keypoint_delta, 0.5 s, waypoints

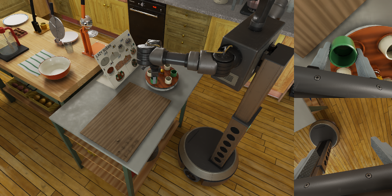R 634 638 1441, 0 100 0, 68 0 73, 110. L 51 1026 1098, 0 100 0, -6 0 100, 49. Base. Camera 1138, 0 75 67, 100 0 0

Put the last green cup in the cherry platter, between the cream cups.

R500500500500500500500500500 L521524538500500496498501505 B500500500
